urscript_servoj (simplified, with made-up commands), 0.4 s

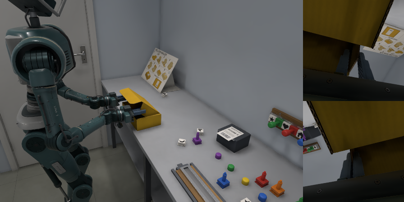R joints 1 16 -45 95 -83 -40 100, 488 -77 875, 100 9 -3, -9 100 5, 2. L joints -8 15 -42 101 -85 -54 98, 442 133 873, 98 18 -4, -19 98 -5, 20. Torso joints 457. Base. Camera 198 -1086 1456, 28 85 -44, 95 -32 0
right: servoj([0.0095, 0.2767, -0.7829, 1.6558, -1.4530, -0.6951, 1.7526])
right: rq_move(250)
left: servoj([-0.1421, 0.2696, -0.7395, 1.7593, -1.4907, -0.9474, 1.7145])
left: rq_move(208)
set_torso([0.457])
set_base([0.000, 0.000, 0.0000])

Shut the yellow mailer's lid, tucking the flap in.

right: servoj([0.0083, 0.2756, -0.7825, 1.6568, -1.4509, -0.6967, 1.7487])
right: rq_move(254)
left: servoj([-0.1367, 0.3713, -0.8410, 1.8398, -1.4115, -1.0469, 1.7162])
left: rq_move(115)
set_base([0.000, 0.000, -0.0001])
